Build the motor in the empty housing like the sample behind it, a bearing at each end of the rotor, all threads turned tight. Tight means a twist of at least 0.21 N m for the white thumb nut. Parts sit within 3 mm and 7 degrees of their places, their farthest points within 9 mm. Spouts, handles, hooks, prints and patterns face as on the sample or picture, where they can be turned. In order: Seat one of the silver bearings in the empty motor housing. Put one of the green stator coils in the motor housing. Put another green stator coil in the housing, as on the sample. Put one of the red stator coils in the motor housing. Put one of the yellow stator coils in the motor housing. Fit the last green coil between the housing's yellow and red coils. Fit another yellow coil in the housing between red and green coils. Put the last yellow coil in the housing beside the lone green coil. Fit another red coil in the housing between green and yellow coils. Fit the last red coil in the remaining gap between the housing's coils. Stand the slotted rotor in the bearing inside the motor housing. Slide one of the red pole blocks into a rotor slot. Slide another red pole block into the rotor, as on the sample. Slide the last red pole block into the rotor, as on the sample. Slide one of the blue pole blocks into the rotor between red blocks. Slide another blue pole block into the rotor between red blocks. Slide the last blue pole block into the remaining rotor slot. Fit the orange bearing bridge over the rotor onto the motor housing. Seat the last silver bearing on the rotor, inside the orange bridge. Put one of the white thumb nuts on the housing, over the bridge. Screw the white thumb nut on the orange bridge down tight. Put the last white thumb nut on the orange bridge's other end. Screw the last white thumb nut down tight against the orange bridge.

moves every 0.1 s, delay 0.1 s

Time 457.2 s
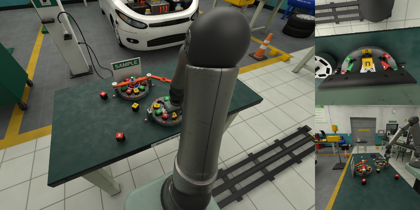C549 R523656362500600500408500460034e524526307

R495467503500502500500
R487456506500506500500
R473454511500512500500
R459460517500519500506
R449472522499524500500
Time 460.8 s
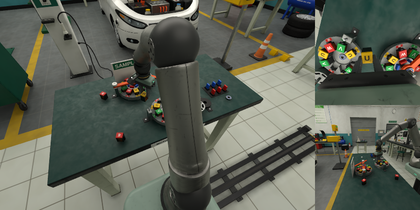C549 R485636389500600500414500551029e508532316

R562487508500504500500
R563495509500504500500
R560505508500504500500
R554515507500504500500
R536527505
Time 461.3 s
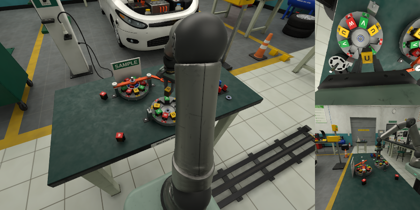C549 R519634394500600500418500558029e519530314

R519533502
R506528501
R501520500
R499510499
R499502500500501500500
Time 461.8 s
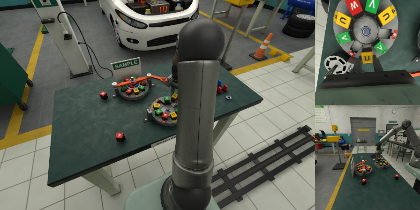C549 R527648394500600500419500559029e522534322

hold
hold
R500505500
R500510500
R500513500
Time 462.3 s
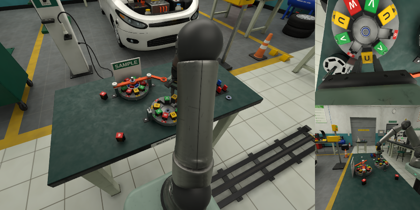C549 R527650395500600500420500559029e522535323

R500513500
R499514500
R499514500
R500509499
R500504500
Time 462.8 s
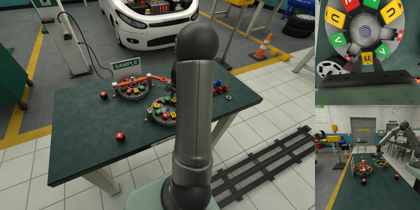C549 R526656395500600500420500559029e522537327

hold
hold
R500502500
R500501500500499500510
R500501500500500500505
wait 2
R500498500
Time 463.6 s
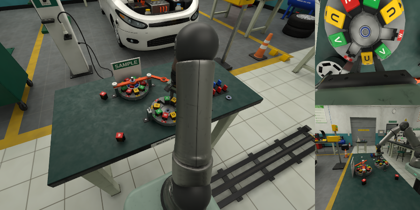C549 R526656395500600500420500559034e522538327

R500492500
R499483500
R497470500500499500500
R491462501
R474461504500499500500e495490484
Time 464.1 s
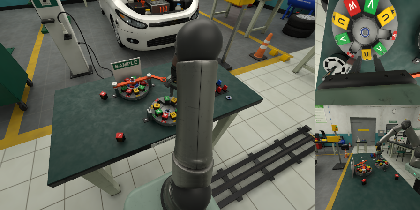C549 R525646395500600500419500559034e522535323

R456466506500498500503
R445474508500497500500
R440482508500497500504
R439488508500497500500
R438491508500497500504
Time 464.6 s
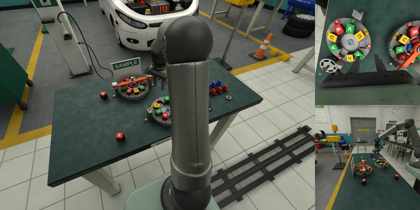C549 R499631398500600500417500555041e515532318

R436494509500497500500
R436497509500497500504
R437500508500497501500
R437502508500497501504
R437504509500497500500
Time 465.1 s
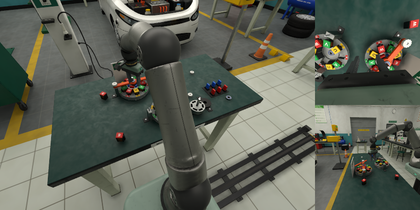C549 R463629403500600500414500550053e501539325

R437506509500497500504
R438510509501497500500
R438513509501497500500
R439518508500497501500
R443524508500498501500
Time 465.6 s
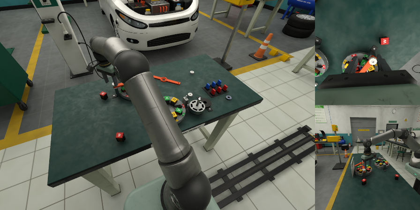C549 R429634407501600500411501545057e482557334

R455532506501498501500
R468537504
R484530503
R495521502
R500510501
